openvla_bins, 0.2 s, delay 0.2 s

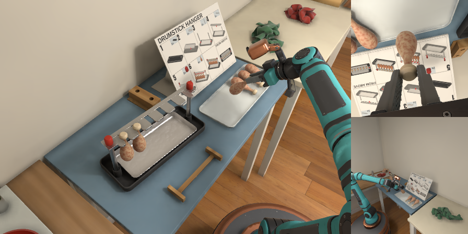R 287 -146 1060, -60 10 79, -62 57 -54, 24. Camera 838, 0 -69 -73

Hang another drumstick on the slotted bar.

110 141 96 140 118 141 50
